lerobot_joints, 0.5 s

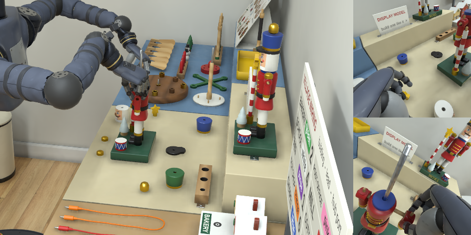R joints 96 35 -86 123 56 -84 94, 500 -40 224, 9 18 -98, 100 -2 8, 9, tips 15 30 124, 16 63 125, 6 45 63, -10 43 56, -22 41 51. L joints 69 88 -76 114 109 -44 5, 453 307 142, -14 -42 -90, -95 33 -1, 46, tips 15 -5 124, 15 -88 125, 6 -43 74, -10 -40 66, -22 -39 59. Torso joints 650. Base. Camera 668 -1728 953, -2 90 -42, 100 5 5
{"right_j1.pos": 96.0, "right_j2.pos": 34.6, "right_j3.pos": -85.8, "right_j4.pos": 122.6, "right_j5.pos": 56.4, "right_j6.pos": -84.1, "right_j7.pos": 93.7, "right_grip.pos": 9, "right_thumb_x.pos": 15.0, "right_thumb_y.pos": 30.0, "right_thumb_z.pos": 124.0, "right_index_x.pos": 15.6, "right_index_y.pos": 63.0, "right_index_z.pos": 125.0, "right_middle_x.pos": 6.5, "right_middle_y.pos": 44.6, "right_middle_z.pos": 62.6, "right_ring_x.pos": -10.0, "right_ring_y.pos": 43.4, "right_ring_z.pos": 55.7, "right_little_x.pos": -21.6, "right_little_y.pos": 41.5, "right_little_z.pos": 50.8, "left_j1.pos": 69.4, "left_j2.pos": 88.0, "left_j3.pos": -76.3, "left_j4.pos": 114.2, "left_j5.pos": 109.3, "left_j6.pos": -44.2, "left_j7.pos": 5.3, "left_grip.pos": 48, "left_thumb_x.pos": 14.8, "left_thumb_y.pos": -4.7, "left_thumb_z.pos": 124.3, "left_index_x.pos": 15.1, "left_index_y.pos": -88.4, "left_index_z.pos": 125.3, "left_middle_x.pos": 6.5, "left_middle_y.pos": -43.1, "left_middle_z.pos": 74.0, "left_ring_x.pos": -9.8, "left_ring_y.pos": -40.3, "left_ring_z.pos": 66.0, "left_little_x.pos": -21.6, "left_little_y.pos": -38.9, "left_little_z.pos": 59.4, "t1.pos": 649.7, "forward.pos": 0.0, "left.pos": 0.0, "turn_left.pos": 0.0}

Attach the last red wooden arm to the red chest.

{"right_j1.pos": 95.9, "right_j2.pos": 30.9, "right_j3.pos": -85.7, "right_j4.pos": 121.0, "right_j5.pos": 55.9, "right_j6.pos": -85.8, "right_j7.pos": 95.7, "right_grip.pos": 0, "right_thumb_x.pos": 16.1, "right_thumb_y.pos": 40.9, "right_thumb_z.pos": 121.1, "right_index_x.pos": 16.8, "right_index_y.pos": 53.9, "right_index_z.pos": 122.5, "right_middle_x.pos": 6.5, "right_middle_y.pos": 44.7, "right_middle_z.pos": 62.6, "right_ring_x.pos": -10.1, "right_ring_y.pos": 43.7, "right_ring_z.pos": 55.4, "right_little_x.pos": -21.0, "right_little_y.pos": 41.0, "right_little_z.pos": 51.3, "left_j1.pos": 69.4, "left_j2.pos": 88.0, "left_j3.pos": -76.3, "left_j4.pos": 114.3, "left_j5.pos": 109.2, "left_j6.pos": -44.2, "left_j7.pos": 5.4, "left_grip.pos": 48, "left_thumb_x.pos": 14.7, "left_thumb_y.pos": -4.1, "left_thumb_z.pos": 124.3, "left_index_x.pos": 15.2, "left_index_y.pos": -88.5, "left_index_z.pos": 125.3, "left_middle_x.pos": 6.5, "left_middle_y.pos": -43.1, "left_middle_z.pos": 74.1, "left_ring_x.pos": -9.9, "left_ring_y.pos": -40.6, "left_ring_z.pos": 65.2, "left_little_x.pos": -21.4, "left_little_y.pos": -38.9, "left_little_z.pos": 59.5, "t1.pos": 649.7, "forward.pos": 0.0, "left.pos": 0.0, "turn_left.pos": 0.0}
